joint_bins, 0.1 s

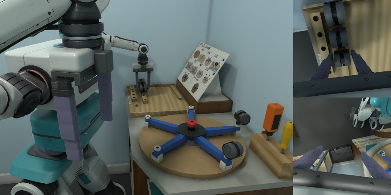R joints 149 70 -108 116 -54 115 -129, 300 -330 1122, 0 0 -100, 0 100 0, 128. L joints 75 122 -91 99 96 -75 -95, 165 651 845, 0 0 -100, 94 34 0, 60. Torso joints 315. Base. Camera 481 -667 1350, -20 90 -39, 98 22 0

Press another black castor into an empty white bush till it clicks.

128 128 128 128 128 128 128 255 128 128 128 128 128 128 128 40 128 128 128 128
